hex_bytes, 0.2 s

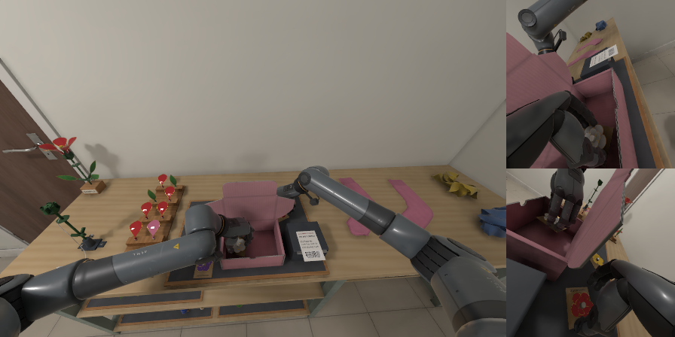R 120 583 465, 0 100 0, -98 -1 22, 62, tips 17 7 124, 27 86 125, 6 86 125, -16 87 121. L -41 571 305, 0 100 0, -84 0 -54, 41, tips 17 -9 124, 25 -63 125, 6 -70 124, -14 -61 121. Base. Camera 639, 0 61 79, 100 0 0

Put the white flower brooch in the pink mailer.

7FE8038AD8008008005B78008008008008008008008008008008008008048018E7800800800BA3800800800800800800800800800800800800800800800
